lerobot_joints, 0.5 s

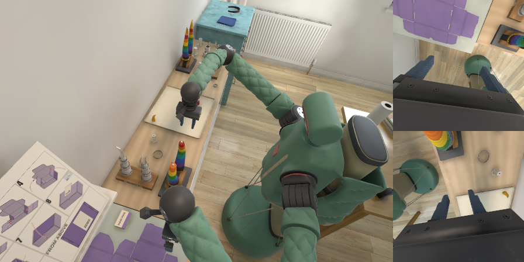R joints 109 29 -83 110 -69 99 -4, 632 17 266, 0 0 -100, 100 -4 0, 46. L joints 143 79 -109 113 113 -116 38, 544 523 349, 0 0 -100, 0 -100 0, 110. Torso joints 458. Base. Camera 502 732 1102, 7 -63 -77, -97 -23 10
{"right_j1.pos": 108.5, "right_j2.pos": 29.0, "right_j3.pos": -83.1, "right_j4.pos": 110.1, "right_j5.pos": -69.5, "right_j6.pos": 98.5, "right_j7.pos": -4.1, "right_grip.pos": 41, "left_j1.pos": 142.9, "left_j2.pos": 78.7, "left_j3.pos": -109.2, "left_j4.pos": 113.2, "left_j5.pos": 112.9, "left_j6.pos": -115.6, "left_j7.pos": 38.0, "left_grip.pos": 100, "t1.pos": 458.2, "forward.pos": 0.0, "left.pos": 0.0, "turn_left.pos": 0.0}

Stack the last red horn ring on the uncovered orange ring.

{"right_j1.pos": 104.6, "right_j2.pos": 44.0, "right_j3.pos": -84.8, "right_j4.pos": 117.3, "right_j5.pos": -73.6, "right_j6.pos": 98.2, "right_j7.pos": -14.3, "right_grip.pos": 41, "left_j1.pos": 142.8, "left_j2.pos": 78.8, "left_j3.pos": -109.2, "left_j4.pos": 113.1, "left_j5.pos": 112.8, "left_j6.pos": -115.6, "left_j7.pos": 37.8, "left_grip.pos": 100, "t1.pos": 458.4, "forward.pos": 0.0, "left.pos": 0.0, "turn_left.pos": 0.0}
